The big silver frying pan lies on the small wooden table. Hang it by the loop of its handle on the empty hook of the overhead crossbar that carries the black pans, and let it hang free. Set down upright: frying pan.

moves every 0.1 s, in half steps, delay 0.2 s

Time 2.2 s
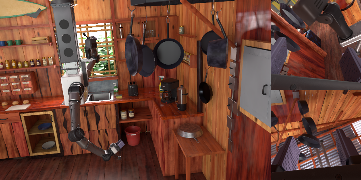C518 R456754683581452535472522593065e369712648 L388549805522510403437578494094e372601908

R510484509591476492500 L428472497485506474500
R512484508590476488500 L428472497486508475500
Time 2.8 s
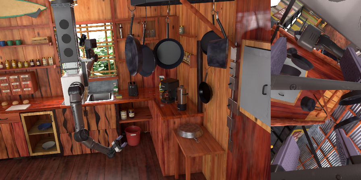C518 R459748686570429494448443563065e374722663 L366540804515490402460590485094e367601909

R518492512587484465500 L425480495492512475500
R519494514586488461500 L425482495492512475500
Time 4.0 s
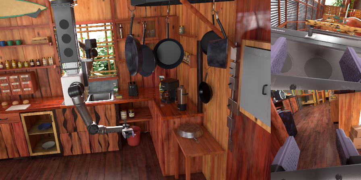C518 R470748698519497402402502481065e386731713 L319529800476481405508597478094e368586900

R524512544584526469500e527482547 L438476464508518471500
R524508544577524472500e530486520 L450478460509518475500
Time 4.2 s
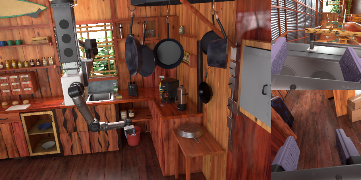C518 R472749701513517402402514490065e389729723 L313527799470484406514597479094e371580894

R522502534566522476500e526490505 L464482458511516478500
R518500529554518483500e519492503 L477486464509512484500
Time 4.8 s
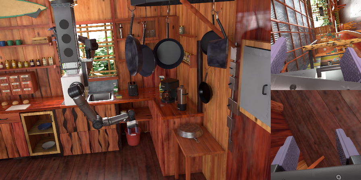C518 R479751712506576435411533531065e396726730 L301522788454502411533593485094e377564872

R499500498
hold
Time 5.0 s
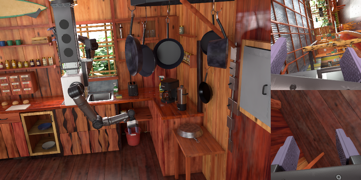C518 R479751713506578437411533532065e396725730 L300522787454503411534593485094e377563871

Re502502488
Re506504472
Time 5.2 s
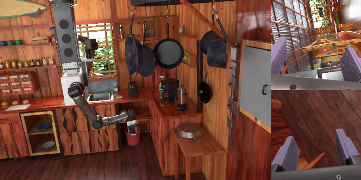C518 R479751712507578437411533532065e396725730 L301522787454503411534593485094e377563871

Re510506461
hold
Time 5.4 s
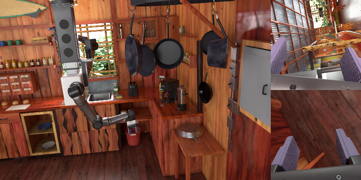C518 R479751713507578437411533532065e396726729 L301522787454503411534593485094e377563871

hold
hold
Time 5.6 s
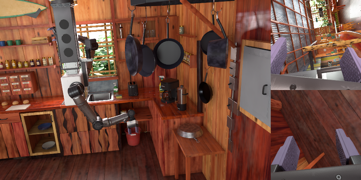C518 R479751712507577437411533532065e397726725 L301522787454502411534593485094e377563871

hold
hold
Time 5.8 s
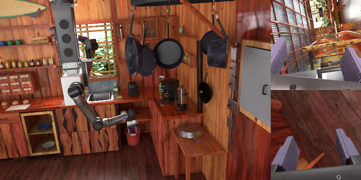C518 R479751712507577437411533532065e397726724 L301522787454503411534593485094e377563871

B501500501
B506500503
B513500507
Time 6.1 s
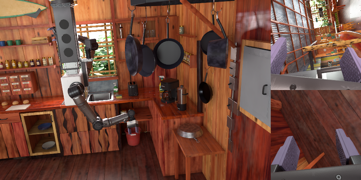C518 R479751712507577437411533532065e397726724 L301522787454503411534593485094e377563871

B521500511
B529500515
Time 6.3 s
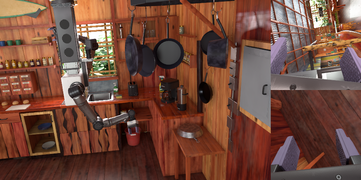C518 R480751713507577437411533531065e398726725 L302522787454502411534593485094e378563871

B536499519
B542498523
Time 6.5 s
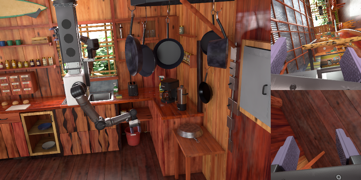C518 R486751716508577437410533530065e402726726 L306522787456502410534593486094e380563872

B548497526
B554497529
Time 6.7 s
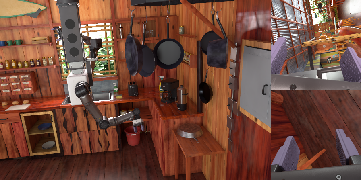C518 R495751720510577437410533527065e410726728 L313522786458503409535593487094e384563873

B560495532
B565493534
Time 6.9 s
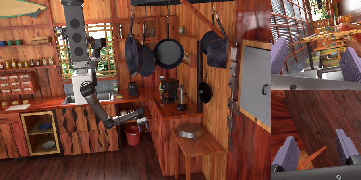C518 R507751726512577438409533524065e421726730 L323522785462503408535593488094e390563874

B568491536
B571489538
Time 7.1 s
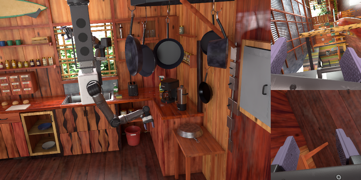C518 R521751734515577439408533519065e435726734 L335522784466503406536593490094e397563877

B573487539
B574484540
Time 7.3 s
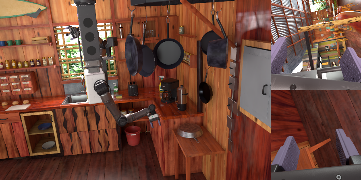C518 R537751743518577439407533514065e450726738 L348522783471503404536593492094e406563879

B574482540
B574480540
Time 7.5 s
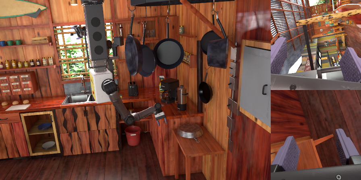C518 R550751750521577440406533510065e467726743 L359522781475503403536593493094e415563880

B572478539
B569477538
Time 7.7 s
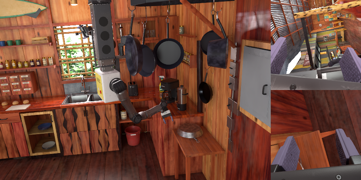C518 R571751761525577442406533504065e484726747 L378522780482503402537593496094e424563882

B566476537
B562476536
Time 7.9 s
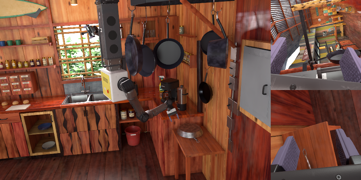C518 R587751771528577443406533498065e501726752 L393522778488503401537593498094e434563883

B557476533
B551476530
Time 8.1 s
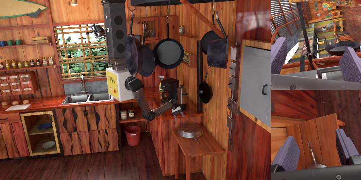C518 R601751780531577445406533493065e517726757 L407522777493503400537593500094e442563884

B546477528
B541479525
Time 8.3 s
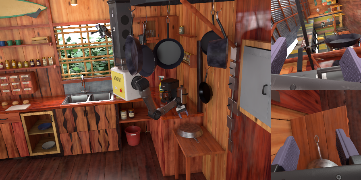C518 R613751788534577446406533489065e531726761 L420522776498503400537593502094e450563884

B535482521
B528484517
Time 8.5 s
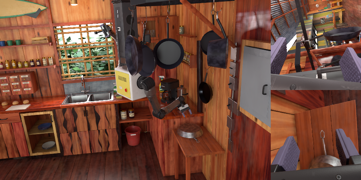C518 R623751794536577448407533485065e542726764 L430522774501503400537593503094e457563884

B521487513
B514491509
